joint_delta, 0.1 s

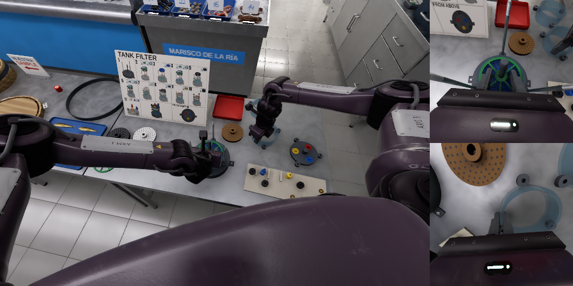R joints 67 54 -94 82 -65 -10 -92, 478 -332 33, 0 0 -100, 48 -88 0, 6. L joints 79 9 -121 100 -27 -53 -48, 457 -103 96, 62 -33 -71, -47 -88 -1, 40. Torso joints 875. Base. Head -17 58. Camera 122 -23 711, 50 -15 -85, -29 -96 0

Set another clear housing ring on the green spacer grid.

R500500500500500501500494 L500500500500500500500499 B500500500
